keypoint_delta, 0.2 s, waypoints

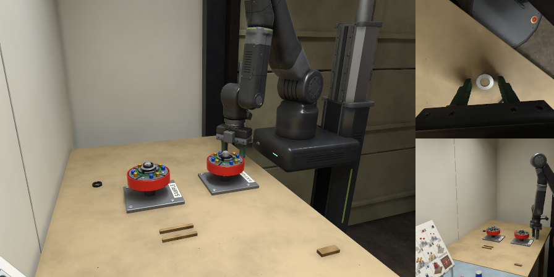R 90 382 928, 0 100 0, 85 0 -53, 52. Base. Camera 395, 0 31 95, 100 -1 0

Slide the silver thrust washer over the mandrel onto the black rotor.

R500499500534501479466501521 B500500500
